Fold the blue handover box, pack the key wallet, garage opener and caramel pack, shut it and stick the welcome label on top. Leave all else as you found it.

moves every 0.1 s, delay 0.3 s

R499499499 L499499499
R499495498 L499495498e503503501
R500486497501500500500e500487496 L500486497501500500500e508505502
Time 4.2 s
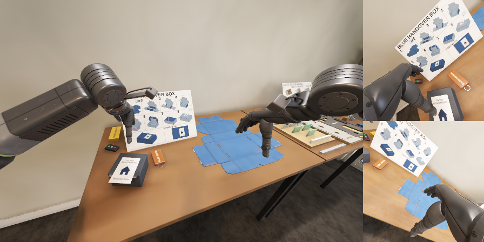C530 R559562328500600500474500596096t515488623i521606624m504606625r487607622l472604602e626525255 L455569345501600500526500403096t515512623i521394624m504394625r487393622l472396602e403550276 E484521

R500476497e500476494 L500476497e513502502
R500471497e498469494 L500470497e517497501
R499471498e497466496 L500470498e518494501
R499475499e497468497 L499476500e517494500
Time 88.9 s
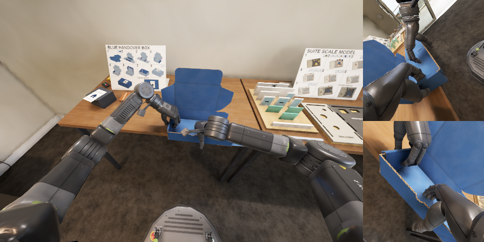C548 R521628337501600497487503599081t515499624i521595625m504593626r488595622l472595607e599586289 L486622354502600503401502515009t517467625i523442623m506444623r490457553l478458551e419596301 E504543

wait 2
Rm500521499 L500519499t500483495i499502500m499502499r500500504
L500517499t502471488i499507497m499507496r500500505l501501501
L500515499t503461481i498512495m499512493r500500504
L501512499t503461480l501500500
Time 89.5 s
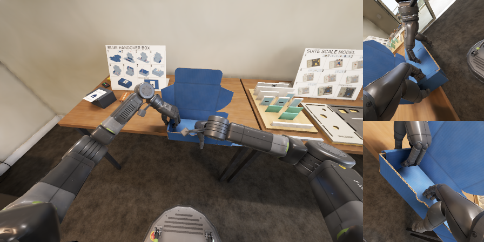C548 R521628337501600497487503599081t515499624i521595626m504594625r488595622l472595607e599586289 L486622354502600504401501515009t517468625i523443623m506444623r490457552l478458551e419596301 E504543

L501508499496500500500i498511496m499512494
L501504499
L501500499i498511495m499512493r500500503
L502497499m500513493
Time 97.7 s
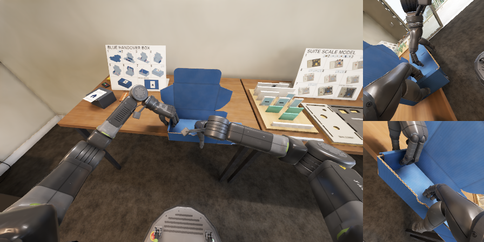C548 R521628338501600498487502599082t515498624i521595625m504597626r488595622l472595607e599586289 L486622353516599502402516512005t517466625i522446623m507447623r490456555l478458551e416599297 E504543

L501518498
Rm501491502 L501517498
hold
hold
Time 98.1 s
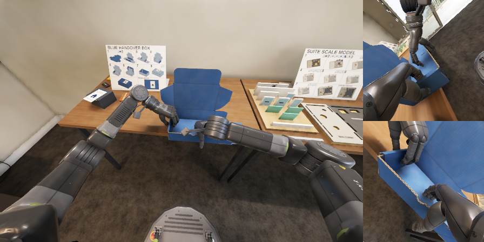C548 R521628338501600498487502599082t515498624i521595625m504596624r488595622l472595607e599586289 L486621353516599502402515512005t517466625i522446623m507447623r490456555l478458551e416599297 E504543

R502500498495498500500 L501513499
R500490501495496500500m501491502 L501509499
R490487503 L501505499
R477488505497498500500m499500500 L501502499t503461479i499513494l501500500
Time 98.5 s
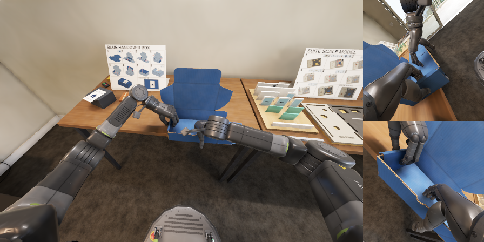C548 R521628337501600497486503599082t515498624i521595625m504596625r488595622l472595607e599586288 L486621352516599501402515512005t517466625i522446623m507446623r490456555l478458551e416598297 E504543

R467495503m499506499 L499501499
R466500502m499507499
R476508501m500505499
R488515500
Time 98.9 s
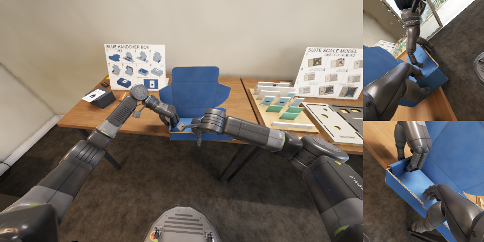C548 R512624338501600493483507598080t515498624i521595625m504591626r488595622l472595607e592584292 L486621352516599499402515511004t518464625i523444624m507446623r490456555l478458551e416598296 E504543

R497519499
R500518499e500506497
R501517497
Rm501503501
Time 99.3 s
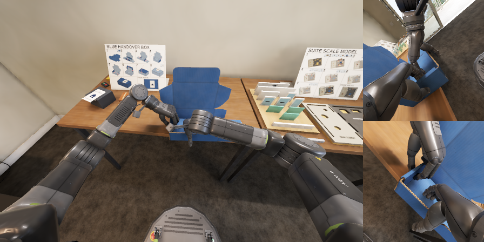C548 R507628339501600494483506598080t515498624i521595625m504593624r488595622l472595607e586587294 L486621352515599500402515511005t517465625i523445624m507446623r490456555l478458551e416598296 E504543

Rm501504501
Rm501505502
Rm502505502
Rm502506502 L501499499498499498500
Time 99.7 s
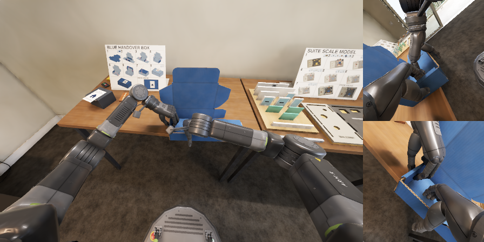C548 R507628340500600498483502599079t515498624i521594625m503592624r488595622l472595607e587587294 L486621352515599500402515511005t517465625i523445624m507446623r490456555l478458551e416598297 E504543

L500496499498499497500
Ri501502501m502507503 L500492499498500495500
Rm502508503 L500489499498500494500
L501486499498500493500
Rm502510502 L501483499499500493500
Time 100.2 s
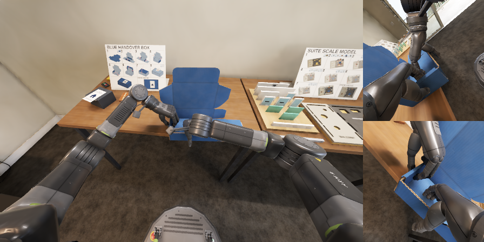C548 R507628340500600498483502599079t515498624i521594625m503592624r488595622l472595607e587587294 L486621352517599499402517510005t517465625i523445624m507446623r490456556l478458551e416599296 E504543

Ri500504499 L502481499500500494500
Rm502511502 L502481499
Ri500505499m502512502 L503482500
Ri500505499m502513502 L503483500
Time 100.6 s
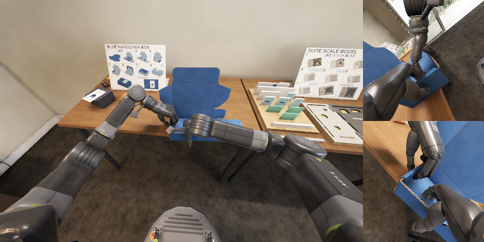C548 R507628339500600498483501599078t515498624i521593626m504591625r488595622l472595607e587587294 L485620351523597497403523510004t517465625i523445624m507446623r490456556l478458551e415600295 E504543

Ri500506499m502514501
R502519497493499498500
Ri500506499m502515501
Rm502515501
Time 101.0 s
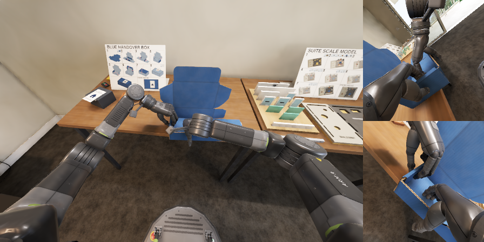C548 R507627340499600499483501599079t515498624i521593626m504592625r488595622l472595607e588587294 L485618352524597497403524510004t516465624i523445624m507446624r490456556l478458551e415599295 E504543

Rm502516501
Rm502516501 L503487499
Ri500506499m502517501 L503491499
L503495499501500500500
Ri500501499m502518501 L503499499501500502500
Ri500496500m501519501 L503501499501501503500
L503502499501501504500
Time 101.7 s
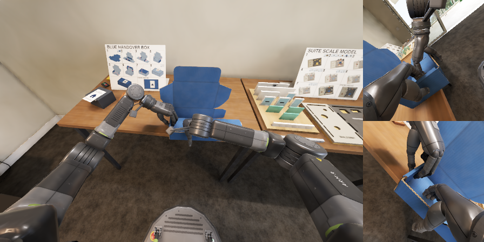C548 R507628340500600499483501599082t515498624i521599625m505592624r488595622l472595607e588587294 L485619352524597497403524510004t516464624i523445624m507446624r490456556l478458551e415600295 E504543

Ri500497501 L503506499500501504500
Rm501518501 L503510499500500504500
L503514499499500503500
R501515499 L503517499
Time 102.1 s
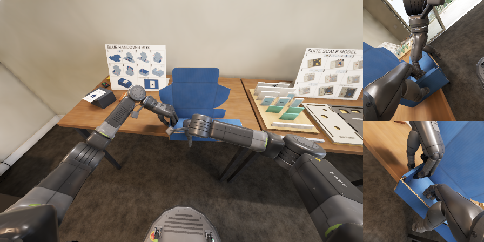C548 R507629340501600498483502599081t515498624i521596625m504594624r488595622l472595607e587587295 L485621352519598499402519510003t516464624i523445624m507446623r490456555l478458550e416599296 E504543

Rm501516501 L503519499
L502520499
hold
Rm502515501
